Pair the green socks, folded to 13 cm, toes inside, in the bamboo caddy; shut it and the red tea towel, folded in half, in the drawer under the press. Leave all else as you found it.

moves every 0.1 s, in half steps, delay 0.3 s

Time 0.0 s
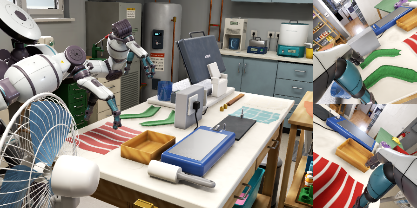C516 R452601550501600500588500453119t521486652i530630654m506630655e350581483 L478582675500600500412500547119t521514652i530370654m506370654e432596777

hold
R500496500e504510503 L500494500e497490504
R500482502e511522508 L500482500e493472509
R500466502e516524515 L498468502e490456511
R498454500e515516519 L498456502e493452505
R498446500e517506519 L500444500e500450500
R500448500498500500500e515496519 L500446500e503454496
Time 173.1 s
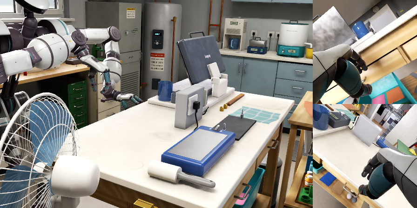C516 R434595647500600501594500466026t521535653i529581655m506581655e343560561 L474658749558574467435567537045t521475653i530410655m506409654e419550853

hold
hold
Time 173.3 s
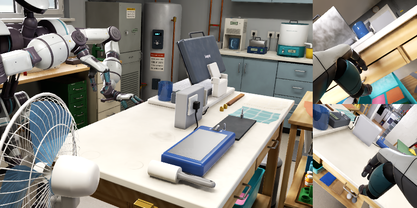C516 R434595647500600501594500466026t521535653i529581655m506581655e343560561 L474658749558574467435567537045t521475653i530410655m506409654e419550853

done
